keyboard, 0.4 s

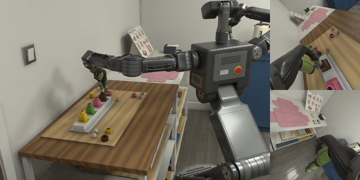R 612 394 1926, 0 100 0, -34 0 94, 96, tips 15 -12 123, 21 106 124, 4 106 125, -13 107 122, -28 104 102. L -207 569 1533, 0 100 1, -27 1 -96, 10, tips 15 -32 124, 24 -56 125, 6 -58 125, -10 -43 56, -22 -42 51. Base. Camera 707, -1 36 93, 100 3 0

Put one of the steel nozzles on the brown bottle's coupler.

L> f6 w2 i3 j1 x10 thumb 0 -3 -1 index 0 1 0 middle 0 1 0
